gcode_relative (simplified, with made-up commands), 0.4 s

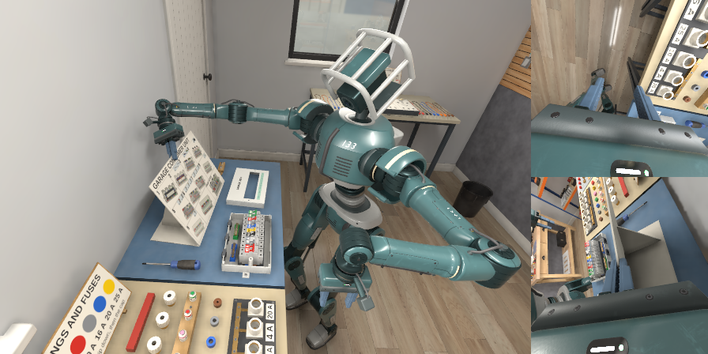R 596 -354 257, 10 76 -64, 71 -51 -50, 3. L 393 375 194, -1 0 -100, 86 -51 -1, 54. Base. Camera 778 611 847, -43 -69 -58, -87 49 6

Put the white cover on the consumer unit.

T1 G91 G1 X0.0 Y-0.1 Z-1.0 A-0.2 B-0.3 C0.0 S39.9
